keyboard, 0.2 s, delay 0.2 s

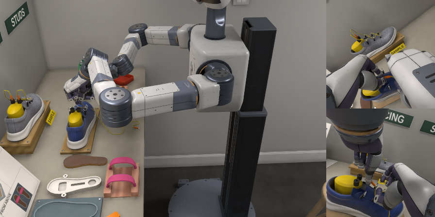R -347 726 1200, -39 83 -40, -92 -37 14, 8, tips 18 30 107, 18 63 108, 6 44 74, -10 40 66, -21 39 59. L -356 718 1165, 2 100 5, 100 -3 2, 0, tips 15 -39 125, 16 -53 126, 7 -44 69, -10 -41 62, -22 -40 56. Base. Camera 870, -1 54 84, 100 1 0

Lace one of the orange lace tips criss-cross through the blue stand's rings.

R> a4 f4 s5 k7 e1 x1
